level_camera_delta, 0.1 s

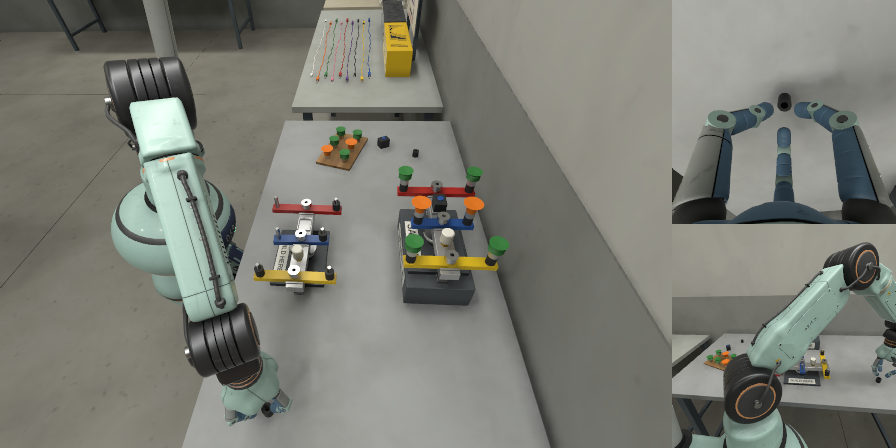R -154 662 191, 0 100 -1, 74 1 68, 29, tips 0 -22 147, 19 11 147, -20 11 147. Base. Camera 723, -2 73 69, 100 3 0

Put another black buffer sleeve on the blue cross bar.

R500521501501500499500i500500500m500500500 B500500500
